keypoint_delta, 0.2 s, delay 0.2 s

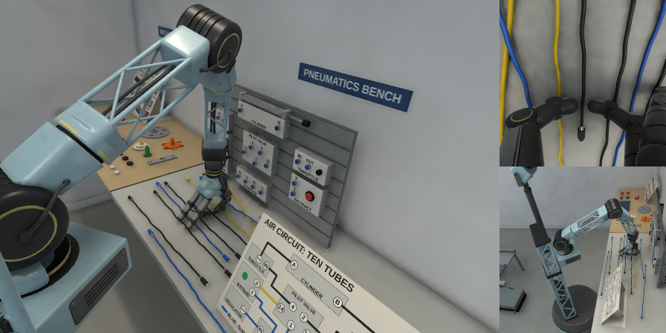R -106 765 981, -2 100 -2, -78 -3 -63, 14, tips 0 -20 157, 30 123 159, 0 18 160, -30 123 159. Base. Camera 769, 3 49 87, 100 -5 0

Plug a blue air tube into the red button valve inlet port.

R500499499496499497503499503t500501500i500502498m500500500r500502498 B500500500
